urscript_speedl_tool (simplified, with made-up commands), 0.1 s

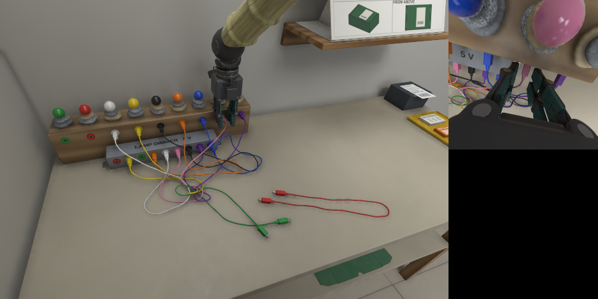R 19 447 663, 0 100 0, 95 0 31, 28. Base. Camera 1351, 2 66 75, 100 -4 0

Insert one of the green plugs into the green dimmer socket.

speedl(in_tool([-0.012, -0.002, -0.046, 0.00, 0.00, 0.00]), a=5)
rq_move(191)
set_base([0.000, 0.000, 0.00])
